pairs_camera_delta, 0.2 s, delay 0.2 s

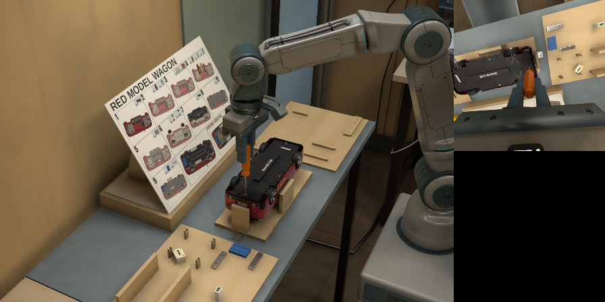R 41 8 1343, 0 82 57, -59 47 -66, 17. Camera 983, -2 -82 -57

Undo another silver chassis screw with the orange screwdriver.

position x=+0 y=-4 z=-2 rotation rx=+0.3 ry=+4.6 rz=+3.0 grip=-17
